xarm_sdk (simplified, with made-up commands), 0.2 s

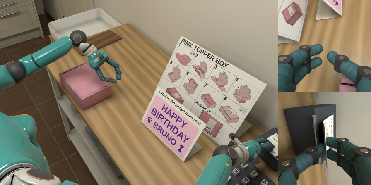R 691 -585 97, 84 -36 -41, 38 -15 91, 0, tips 0 -7 145, 12 8 147, -12 8 147. L 601 68 124, 17 -72 -67, -93 11 -36, 6, tips 0 12 146, 12 -11 147, -12 -11 147. Base. Camera -25 -598 912, 55 47 -69, 64 -76 0
right.set_servo_cartesian([691.0, -585.2, 97.2, 114.4, 0.8, 67.2])
right.set_gripper_position(0)
right.move_thumb(0.0, -6.5, 145.5)
right.move_index(11.5, 8.5, 146.8)
right.move_middle(-11.5, 8.4, 146.7)
left.set_servo_cartesian([601.3, 68.3, 123.7, -152.0, -40.5, -116.1])
left.set_gripper_position(41)
left.move_thumb(0.0, 12.1, 145.6)
left.move_index(11.5, -11.1, 146.9)
left.move_middle(-11.5, -11.1, 146.8)
base.move(0.0, 0.0, 0.0)

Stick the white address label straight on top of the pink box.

right.set_servo_cartesian([696.9, -586.3, 118.5, 118.6, 1.4, 67.3])
right.move_thumb(0.0, 5.7, 139.2)
right.move_index(11.5, -1.5, 142.8)
right.move_middle(-11.5, -0.6, 142.7)
left.set_servo_cartesian([601.2, 68.6, 123.7, -152.0, -40.5, -116.1])
left.set_gripper_position(42)
left.move_thumb(0.0, 12.1, 146.0)
left.move_index(11.5, -11.4, 147.0)
left.move_middle(-11.5, -11.0, 146.9)
base.move(0.0, 0.1, 0.0)
